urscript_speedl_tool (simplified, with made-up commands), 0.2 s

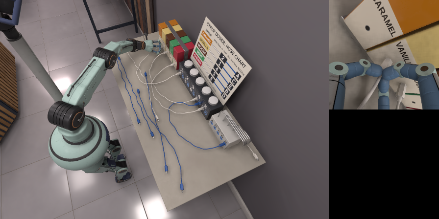R -36 1034 1153, 82 42 38, 55 -46 -70, 4, tips 0 -12 131, 5 3 127, -11 6 131. Base. Camera 1086, 0 87 49, 100 1 0

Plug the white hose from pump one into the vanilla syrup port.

speedl(in_tool([-0.011, -0.011, -0.050, 0.00, 0.00, 0.00]), a=5)
rq_move(255)
set_thumb([0.000, 0.001, -0.006])
set_index([-0.005, -0.004, -0.006])
set_middle([0.000, 0.000, 0.000])
set_base([0.001, 0.000, 0.00])
